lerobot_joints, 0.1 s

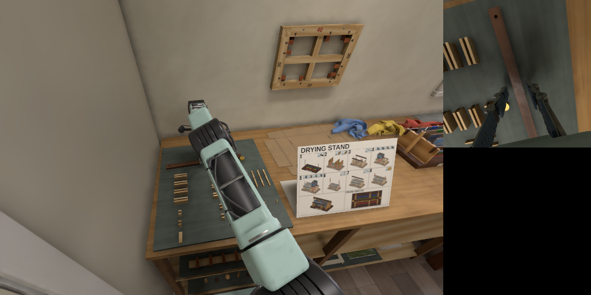R joints -17 76 -23 39 25 69 89, 711 121 59, 0 0 -100, 100 4 0, 46. Torso joints 453. Base. Camera 2 123 746, 74 -11 -67, -15 -99 0
{"j1.pos": -17.5, "j2.pos": 75.7, "j3.pos": -23.5, "j4.pos": 38.5, "j5.pos": 24.6, "j6.pos": 68.9, "j7.pos": 89.5, "grip.pos": 34, "t1.pos": 452.6, "forward.pos": 0.0, "left.pos": 0.0, "turn_left.pos": 0.0}

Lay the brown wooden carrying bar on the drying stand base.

{"j1.pos": -17.2, "j2.pos": 77.4, "j3.pos": -23.1, "j4.pos": 37.6, "j5.pos": 24.6, "j6.pos": 67.9, "j7.pos": 88.8, "grip.pos": 33, "t1.pos": 452.6, "forward.pos": 0.0, "left.pos": -0.1, "turn_left.pos": 0.0}
